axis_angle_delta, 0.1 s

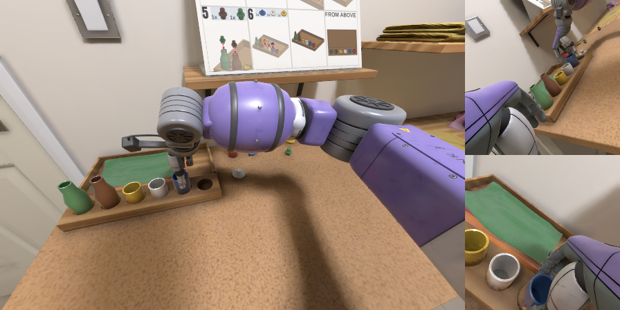R 556 12 66, -10 5 -99, 99 7 -10, 35, tips 16 21 124, 24 72 125, 6 71 125, -10 43 55. L 414 389 98, 24 -24 -94, -66 67 -34, 51, tips 15 -14 124, 21 -80 125, 4 -80 125, -13 -81 122. Base. Head -17 36. Camera 213 -26 374, 77 -24 -59, -29 -96 0

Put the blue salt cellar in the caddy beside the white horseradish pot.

right position: 0.0 0.0 -0.4; gripper: 2.0; thumb: 0.2 1.8 -0.4; index: -0.1 -1.1 -0.3; middle: 0.0 -0.6 -0.2; ring: 0.0 0.0 0.0
left position: 0.0 0.0 0.0; gripper: 5.1; thumb: 0.0 0.0 0.0; index: 0.0 0.1 0.0; middle: 0.0 0.1 0.0; ring: 0.0 0.1 0.0
